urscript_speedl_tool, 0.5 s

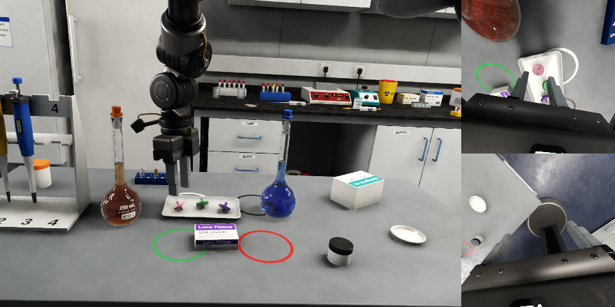R 559 143 419, 0 100 0, 86 0 -51, 110. L -95 306 673, 6 100 -3, 39 0 92, 38. Camera 368, 2 32 95, 100 -6 0

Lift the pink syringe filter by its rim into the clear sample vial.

speedl(in_tool([0.000, 0.000, 0.000, 0.00, 0.00, 0.00]), a=5) # right
rq_move(0) # right
speedl(in_tool([0.002, -0.002, 0.057, 0.00, 0.00, 0.02]), a=5) # left
rq_move(167) # left
